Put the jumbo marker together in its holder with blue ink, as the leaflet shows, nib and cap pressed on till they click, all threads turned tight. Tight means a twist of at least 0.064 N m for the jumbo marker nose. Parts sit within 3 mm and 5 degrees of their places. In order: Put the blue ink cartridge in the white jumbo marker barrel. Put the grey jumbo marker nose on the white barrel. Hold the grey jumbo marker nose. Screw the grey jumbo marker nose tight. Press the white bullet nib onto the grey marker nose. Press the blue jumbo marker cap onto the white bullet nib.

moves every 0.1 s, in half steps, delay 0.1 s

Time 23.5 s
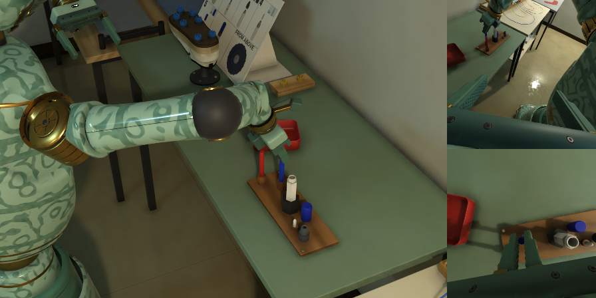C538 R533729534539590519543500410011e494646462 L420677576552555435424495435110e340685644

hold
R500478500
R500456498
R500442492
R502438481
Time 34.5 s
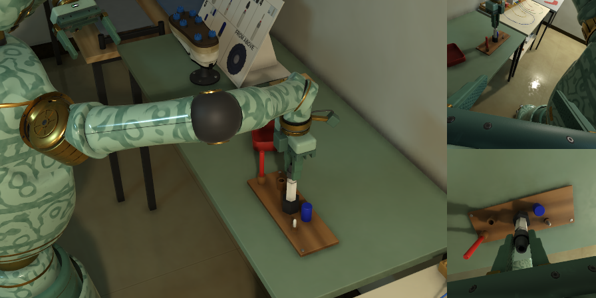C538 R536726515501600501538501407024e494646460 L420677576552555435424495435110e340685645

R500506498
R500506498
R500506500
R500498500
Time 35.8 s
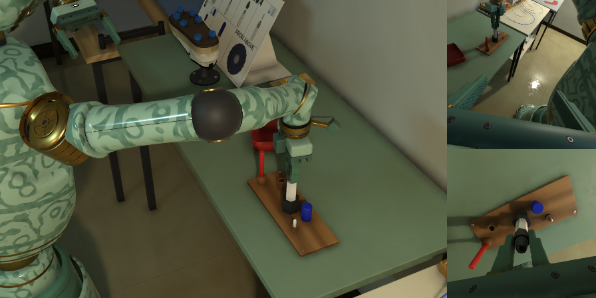C538 R536727515501600501513501401024e494646460 L420676576552555435424495435110e340685645

R498502498498604500500
R498502498500608502500
R498502498500606502500
R498502498498606502500
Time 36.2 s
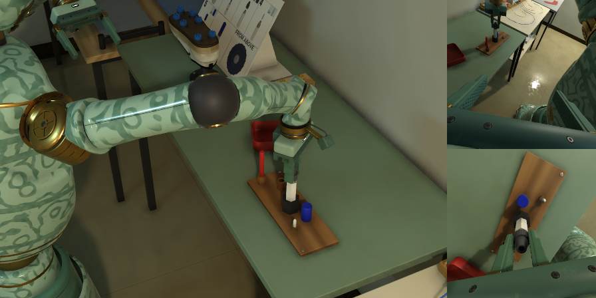C538 R536727515501600502442502418024e493641464 L420677576552555435424495435110e340685645

R498502498498606502500e497486515
R498502498500606502500e501498506
R498502498500608502500e502504498
R496502499500608502500e502504498
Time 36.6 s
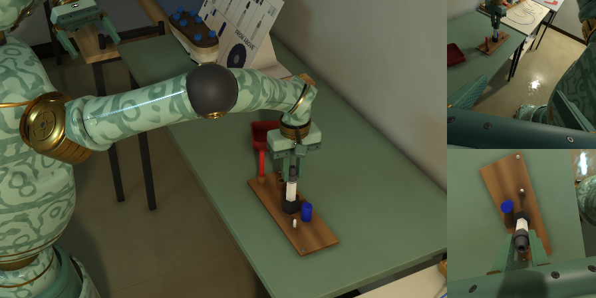C538 R536727515501600501402501482024e492638467 L420676576552555435424495435110e340685644

R496502499500606502500e500500502
R496502499500606502500e501500504
R496502501500606502500e502504502
R496502501500604502500e502504500
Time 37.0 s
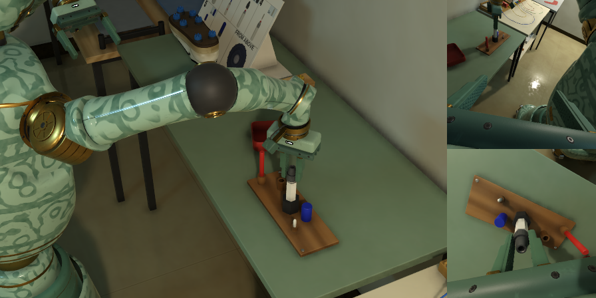C538 R535727515502600501417501555024e492637467 L420677576552555435424495435110e341685645

R498502500500606502500e502504502
R498502500500608502500e500502502
R498502500500608502500e500502500
R498502500502606502500e502504498
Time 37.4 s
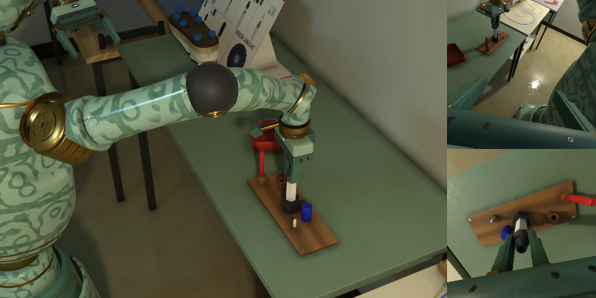C538 R535727515501600500479500598024e492637467 L420677576552555435424495435110e341685645

R498502500502606502500e503508495
R498502500502606502500e502504498
R498502500500608502500e500502498
R498502500500606502500e500502498
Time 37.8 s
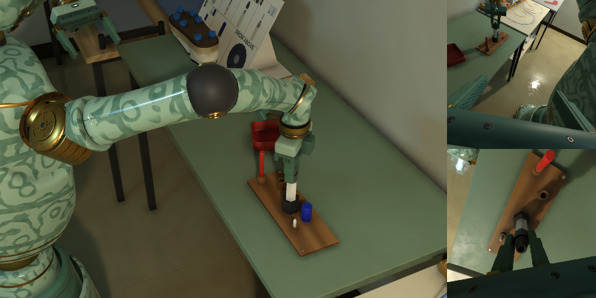C538 R535728515501600501553499585024e492638467 L420676576552555435424495435110e340685645

R498502500502606500500e501498506
R498502500502602500500e501498504
R498502500500582502500
R500502500500560502512
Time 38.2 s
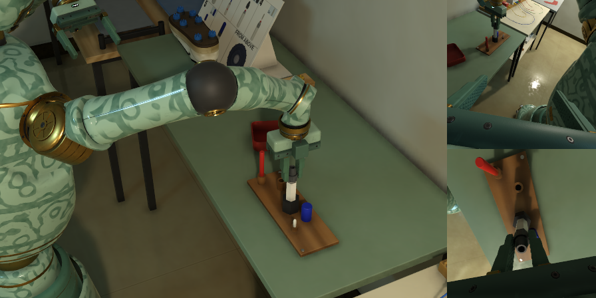C538 R535728515501600501596499527024e492637468 L420676576552555435424495435110e340685645

R500502500500532500500
hold
hold
R498498498502494500500
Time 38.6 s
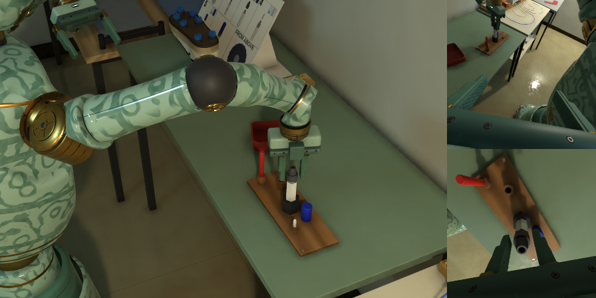C538 R535728515501600500600499507036e492636470 L420677576552555435424495435110e340685645

R498498498502472500500
R498498500500444500500
R500498500500418500500
R500498498500398500500
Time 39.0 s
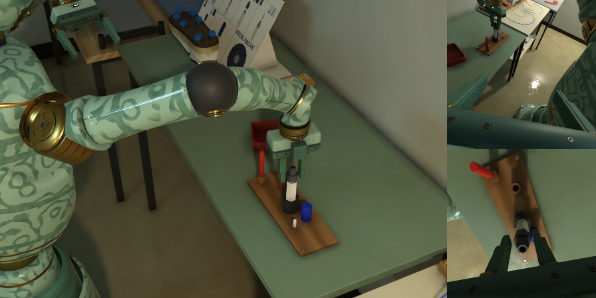C538 R535728515501600501594499534036e492637468 L420676576552555435424495435110e340685645

R500498498500390500500
R498498500500388500500
R498500500500388500500
R500500500500388500500
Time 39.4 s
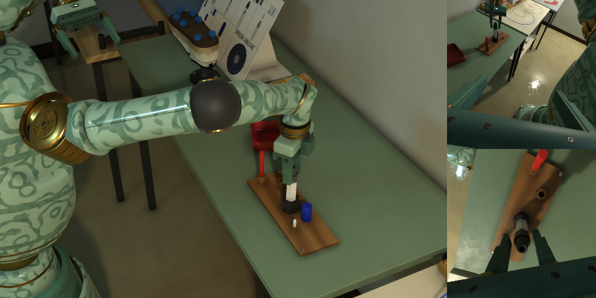C538 R535728515500600501542499591036e493643463 L420676576552555435424495435110e340685644

R500500498500388498500e504532479
R500498500500388498500
R500498500500388500500
R500498500500388500500
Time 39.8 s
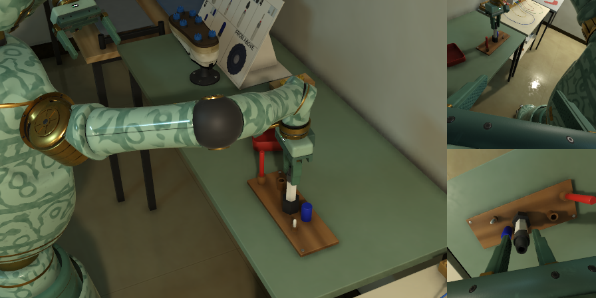C538 R535728515501600501463500593036e494649459 L420676576552555435424495435110e341685645

R498500500500388500500
R498500500500390500500
R500500500500388500500
R500498498500388500500e502520489
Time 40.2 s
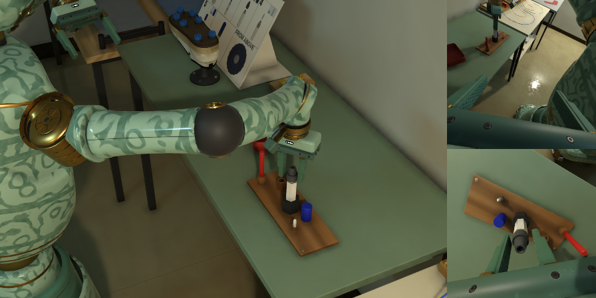C538 R535728515500600501407500538036e495652458 L420676576552555435424495435110e341685645

R498498498500388500500e501512494
R498500500500388500500
R500498500502388498500e502500500
R500500498502388498500
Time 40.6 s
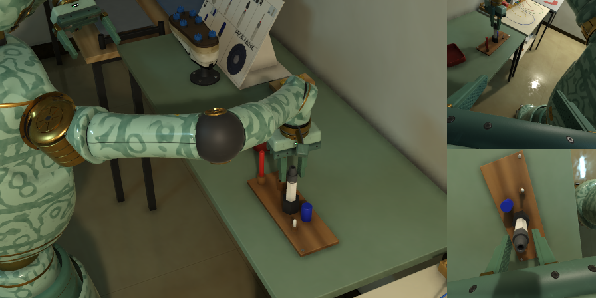C538 R535728515500600501409500459036e495654457 L420676576552555435424495435110e341685645

R500498500500388500500
R498500500500388500500e501496504 Le500500502
R500498500500388500500
R500498500500388498500e502498500
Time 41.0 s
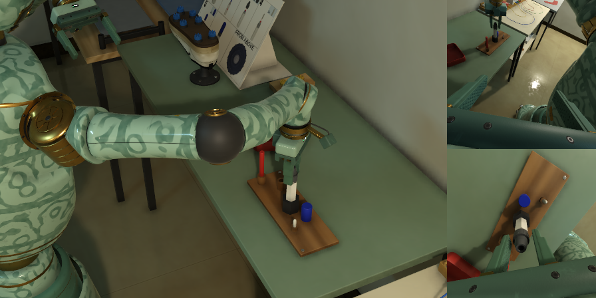C538 R535728515500600501467501406036e495655457 L420677576552555435424495435110e340685644

R500498498500388498500
R498500498500386500500e502498500
R500500498500388500500
R500498502502392500500
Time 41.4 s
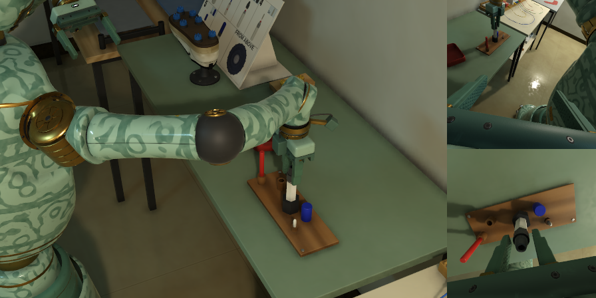C538 R535728515500600501546500411036e495655457 L420676576552555435424495435110e340685645

R500500498500412500500
R500498500500438500500
R498498500500468500500
hold
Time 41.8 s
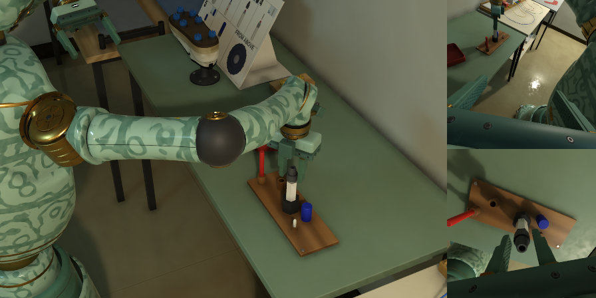C538 R535727515500600501587500450036e495656456 L420677576552555435424495435110e340685645

hold
hold
R500500500500500500464
hold
hold
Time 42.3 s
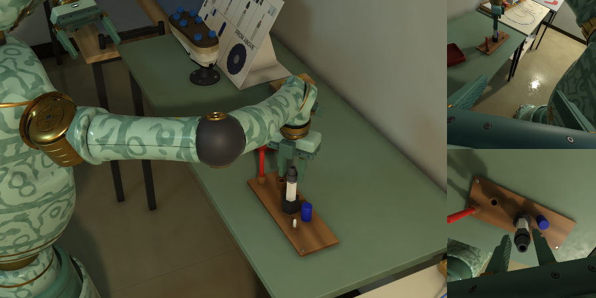C538 R535728515500600501587500451028e495656456 L420676576552555435424495435110e340685645

hold
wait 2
R500500498500526500500
R500500498500556500500
R500500500500582500500
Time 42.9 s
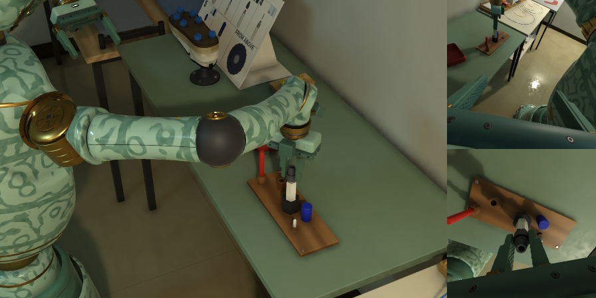C538 R535728515500600501584500446024e495656456 L420677576552555435424495435110e340685645

R498500500500600500500
R498500498500610500500
R498500498500610500500
R498500498500608502500
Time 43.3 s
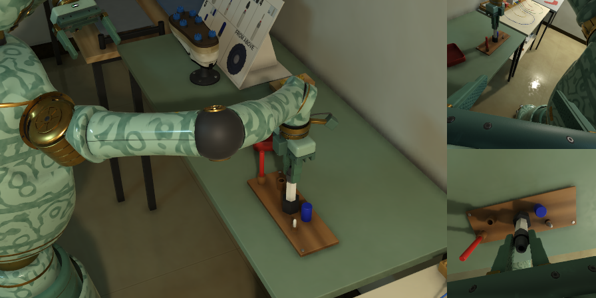C538 R535728515501600501531501405024e495653457 L420677576552555435424495435110e340685645

R498500500498608502500e500488510
R500500500498610502500
R500500498500610500500
R498500498500610500500
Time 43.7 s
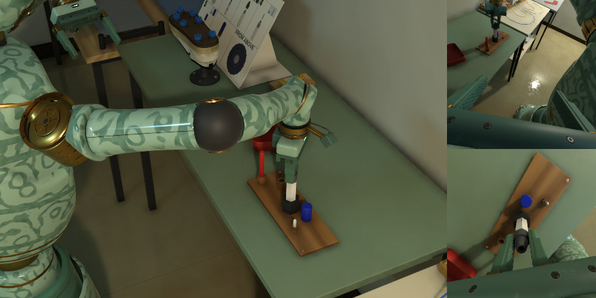C538 R535728515501600501454501411024e494649459 L420677576552555435424495435110e340685645

R498500498500610502500
R498500498498612502500
R498500498498610502500
R498500498498610502500
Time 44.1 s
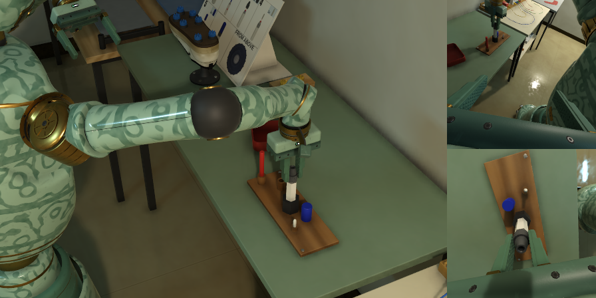C538 R535728515501600502404502471024e494644461 L420677576552555435424495435110e340685645

R498500498500610502500
R498500498500610502500
R498500498500610502500e497484515
R498500498498610502500e502498508
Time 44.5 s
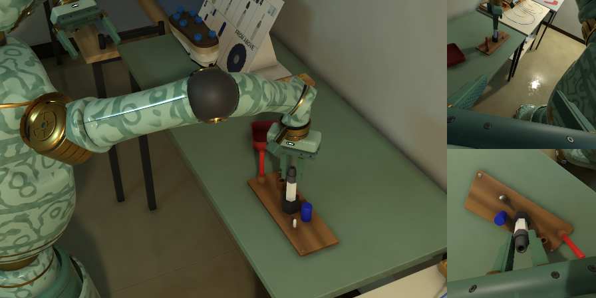C538 R535728515501600501412500547024e492638466 L420677576552555435424495435110e340685645

R498500498500608502500e502504500
R498500498500610502500e502504500
R498500500500610502500e500500502
R498500500500610502500e500500502
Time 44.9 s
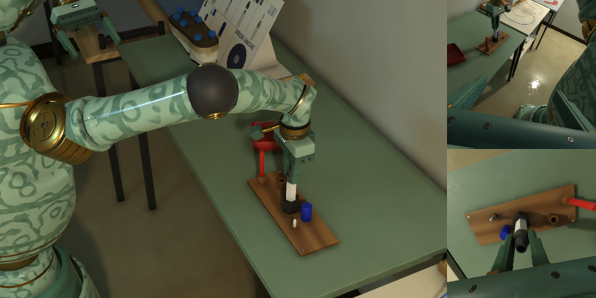C538 R535728515501600501473499596024e492638467 L420677576552555435424495435110e340685645

R498500500500610502500e500502498
R498500498500610502500e501504496
R498500498500608502500e502504498
R498500498500610500500e500500502
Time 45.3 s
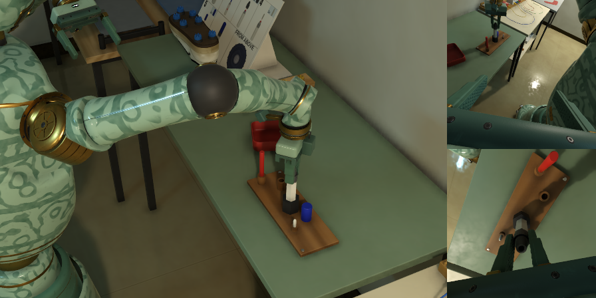C538 R535728515501600501550499587024e492638467 L420677576552555435424495435110e340685645

R498500500500606500500e499496506
R498500500500586502500e501498506
R498500498500560502512
R498500498500532500500
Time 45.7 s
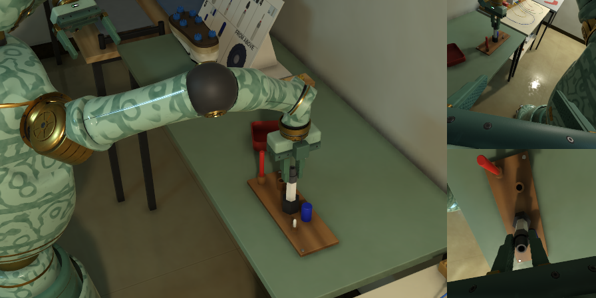C538 R535728515501600501595499532024e492637468 L420676576552555435424495435110e340685645

R498500500500512500500
hold
R500498500500494500500
R500498498500472500500
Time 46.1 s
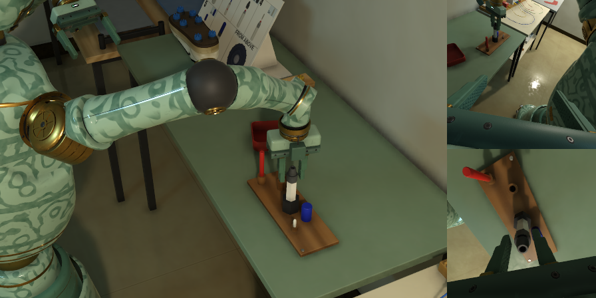C538 R535728515501600501598499517036e492637469 L420677576552555435424495435110e340685645

R500498500500444500500
R500498500500418500500
R500498500500398500500
R498498498500390500500
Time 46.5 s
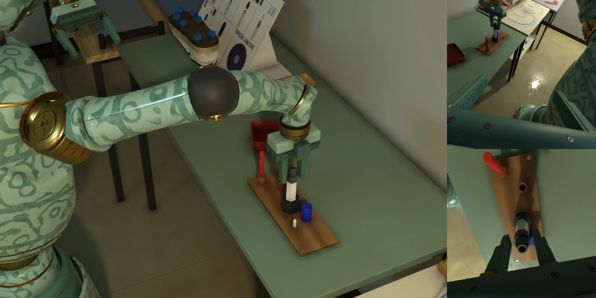C538 R535728515501600501586499551036e493639466 L420676576552555435424495435110e340685645

R498500498500388500500
R500500500502388500500e504530477
R500500500502388500500
R500498500500390500500
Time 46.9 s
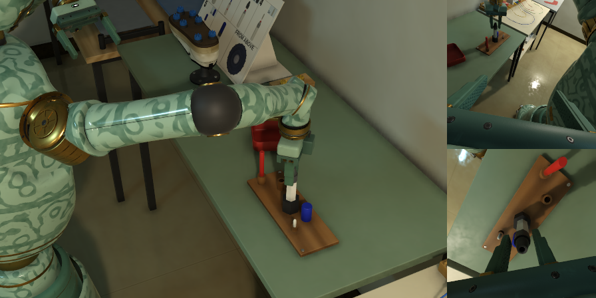C538 R535728515500600501522499598036e494645461 L420677576552555435424495435110e340685645

R500498500500388498500
R498500500500386498500e504526487
R498500498500386500500
R500500498500388500500
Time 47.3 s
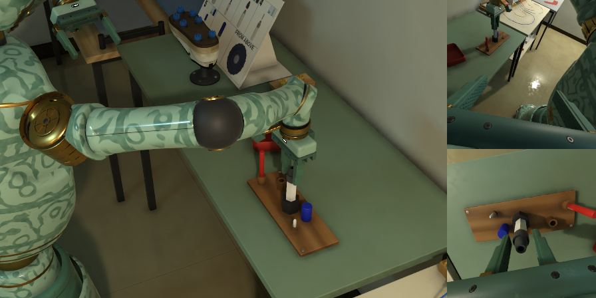C538 R535728515501600501445500583036e494650458 L420676576552555435424495435110e340685645

R500498500500390500500
R500498500500388498500
R500500500500388500500
R498500500500388500500
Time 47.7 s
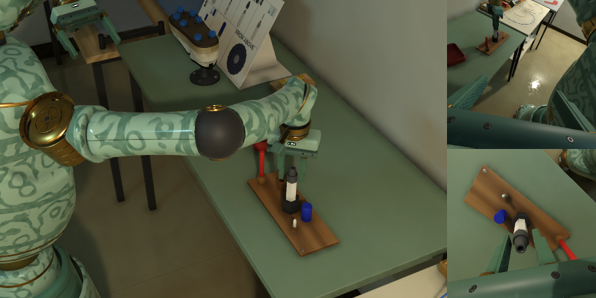C538 R535728515501600501402500518036e495653457 L420677576552555435424495435110e340685645

R498500500500388500500
R500498500502388498500e500498498
R500498498500388498500 Le502502500
R500498500500388500500e500498500
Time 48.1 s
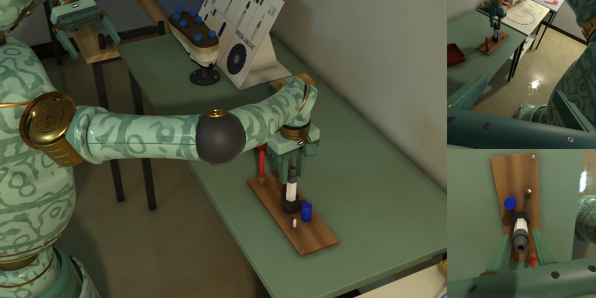C538 R535728515500600501419501441036e495655457 L420676576552555435424495435110e340685644

R498502498500388500500
R500496502502388500500e500492500
R498498498500388500500
R500498500500388498500e500496502
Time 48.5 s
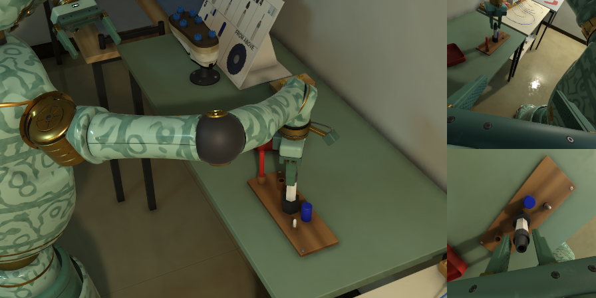C538 R535728515500600501488501401036e495655456 L420676576552555435424495435110e340685644

R500502498500388498500
R500498500502388500500
R498498498500392500500
R500500500500412500500
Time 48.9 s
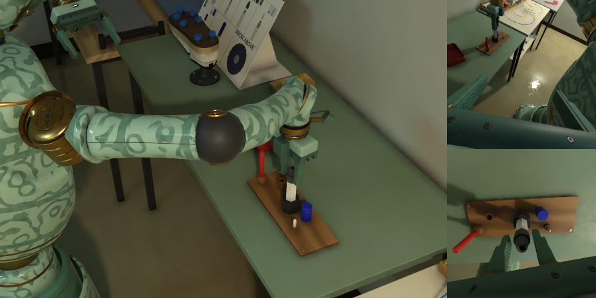C538 R535728515501600501563501423036e495655456 L420677576552555435424495435110e340685644

R500500500500440500500
R500498500500468500500
hold
hold
